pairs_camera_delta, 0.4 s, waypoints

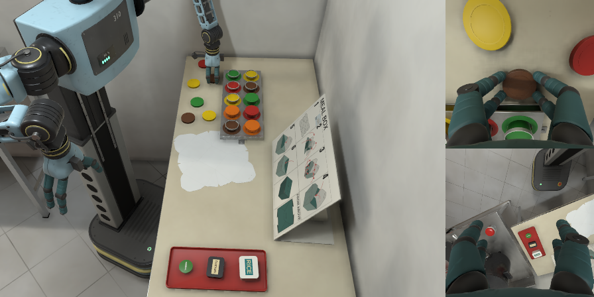R -353 88 920, 0 65 76, 44 -69 58, 112, tips 19 -66 131, 19 66 131, -19 66 131, -19 -66 131. L -44 -325 1738, 0 65 76, 5 -76 65, 41, tips 19 28 131, 19 -29 131, -19 -31 131, -19 30 131. Base. Camera 1134, 0 -64 -76

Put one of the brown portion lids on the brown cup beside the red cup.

R: position x=+0 y=+0 z=+0 | L: position x=+1 y=-10 z=-11 rotation rx=+0.0 ry=-0.1 rz=+0.0 grip=-16 thumb thumb_x=-1 thumb_y=-3 thumb_z=+0 index index_x=+0 index_y=+8 index_z=-1 middle middle_x=+0 middle_y=+8 middle_z=-2 ring ring_x=+0 ring_y=-8 ring_z=-1 | base forward=+0 left=+0 turn_left=+0.0
